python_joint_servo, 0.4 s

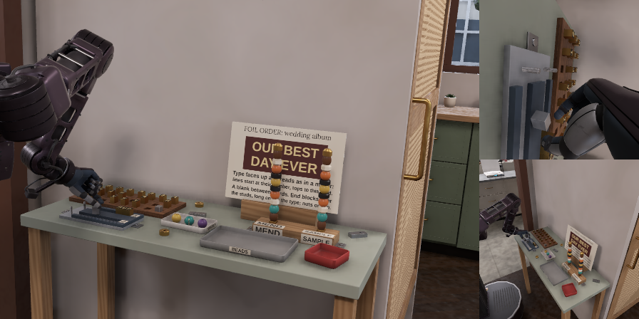R joints 112 -21 -144 123 -133 81 -73, 415 15 44, 43 -57 -70, 80 60 0, 15, tips 13 20 104, 13 58 105, 5 37 62, -8 34 54, -18 33 48. Torso joints 638. Base. Camera -541 -975 462, 83 51 -21, 53 -85 5
arm.servo_j([1.958, -0.360, -2.515, 2.139, -2.328, 1.405, -1.276])
arm.gripper.move(0.015)
arm.move_thumb(0.013, 0.020, 0.104)
arm.move_index(0.013, 0.058, 0.105)
arm.move_middle(0.005, 0.037, 0.062)
arm.move_ring(-0.008, 0.034, 0.054)
arm.move_little(-0.018, 0.033, 0.048)
torso.move(0.638)
base.move(0.000, 0.000, 0.000)

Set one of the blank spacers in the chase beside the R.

arm.servo_j([1.994, -0.216, -2.333, 2.073, -2.051, 1.411, -1.263])
arm.move_thumb(0.014, 0.020, 0.104)
arm.move_index(0.014, 0.058, 0.105)
arm.move_ring(-0.008, 0.034, 0.055)
arm.move_little(-0.017, 0.033, 0.049)
torso.move(0.637)
